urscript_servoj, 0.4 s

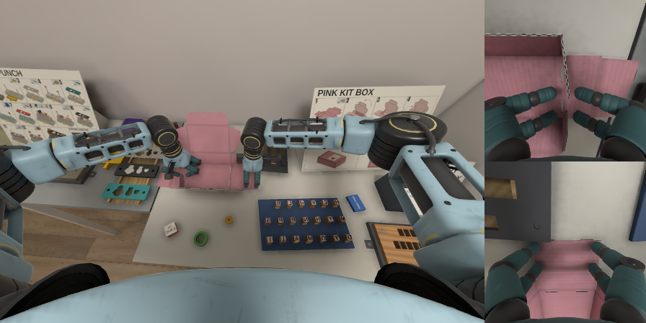R joints 82 21 -104 93 82 -74 -104, 436 -34 14, -1 0 -100, -100 3 1, 73, tips 19 -44 131, 19 45 130, -19 44 130, -19 -45 129. L joints 75 53 -95 105 77 -76 -38, 443 217 17, 0 0 -100, 3 100 0, 20, tips 19 18 109, 19 -18 109, -19 -18 109, -19 18 109. Torso joints 679. Base. Head 0 56. Camera 122 1 568, 56 0 -83, 0 -100 0
servoj([1.4267, 0.3612, -1.8091, 1.6223, 1.4250, -1.2948, -1.8165]) # right
rq_move(89) # right
set_thumb([0.019, -0.044, 0.131]) # right
set_index([0.019, 0.045, 0.130]) # right
set_middle([-0.019, 0.044, 0.130]) # right
set_ring([-0.019, -0.045, 0.129]) # right
servoj([1.3028, 0.9313, -1.6515, 1.8407, 1.3381, -1.3304, -0.6604]) # left
rq_move(209) # left
set_thumb([0.019, 0.018, 0.109]) # left
set_index([0.019, -0.018, 0.109]) # left
set_middle([-0.019, -0.018, 0.109]) # left
set_ring([-0.019, 0.018, 0.109]) # left
set_torso([0.679])
set_base([0.000, 0.000, 0.0000])
set_head([-0.0010, 0.9757])

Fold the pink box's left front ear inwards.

servoj([1.4134, 0.3587, -1.8218, 1.6186, 1.4033, -1.2743, -1.8082]) # right
rq_move(95) # right
set_thumb([0.019, -0.043, 0.131]) # right
set_index([0.019, 0.044, 0.131]) # right
set_middle([-0.019, 0.043, 0.131]) # right
set_ring([-0.019, -0.042, 0.130]) # right
servoj([1.3035, 0.9320, -1.6508, 1.8396, 1.3377, -1.3303, -0.6620]) # left
rq_move(222) # left
set_thumb([0.019, 0.013, 0.109]) # left
set_index([0.019, -0.013, 0.109]) # left
set_middle([-0.019, -0.013, 0.109]) # left
set_ring([-0.019, 0.013, 0.109]) # left
set_head([-0.0010, 0.9738])
